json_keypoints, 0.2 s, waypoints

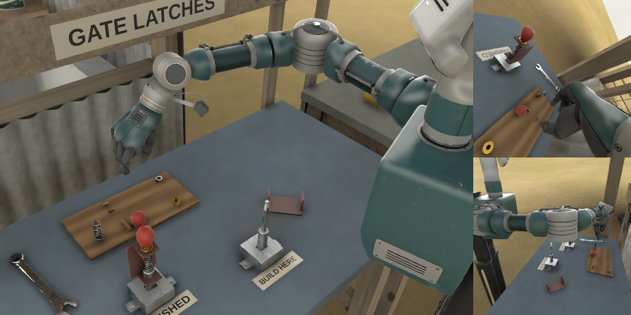R 619 92 178, 19 -1 -98, 3 100 0, 22, tips 15 21 124, 15 73 126, 6 44 74, -10 40 66, -21 39 60. Base. Camera 15 666 837, 41 -68 -61, -84 -55 5
{"arm": {"points": [595.8, 92.5, 295.8, 618.3, 70.7, 178.1, 619.7, 112.7, 178.1], "thumb": [14.7, 21.2, 124.3], "index": [14.9, 72.7, 125.6], "middle": [6.3, 43.6, 74.0], "ring": [-9.8, 40.3, 65.9], "little": [-21.2, 39.2, 59.6]}, "base": [0.0, 0.0, 0.000]}

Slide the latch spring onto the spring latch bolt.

{"arm": {"points": [617.9, 134.0, 276.6, 628.9, 111.7, 157.3, 635.6, 153.4, 157.6], "thumb": [14.6, 20.9, 124.3], "index": [14.8, 72.6, 125.6], "middle": [6.2, 43.6, 74.1], "ring": [-9.9, 40.3, 65.6], "little": [-20.9, 39.2, 59.7]}, "base": [0.1, 0.0, 0.000]}
